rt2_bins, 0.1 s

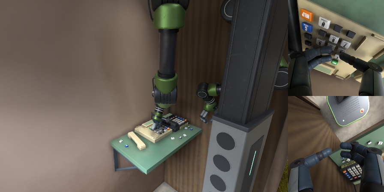R 153 -255 929, 0 0 -100, 36 93 0, 18, tips 0 -18 130, 12 17 131, -12 17 130. L 405 -16 843, 23 -9 -97, -38 91 -18, 16, tips 0 16 127, 12 -17 131, -12 -16 130. Base. Camera -318 615 1392, 77 -56 -30, -59 -81 0

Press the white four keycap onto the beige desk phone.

0 128 128 128 128 128 128 218 128 128 128 128 128 128 128 128 128 128 128 134 128 128 128 219 128 129 128 128 128 128 128 128 128 128 128 128
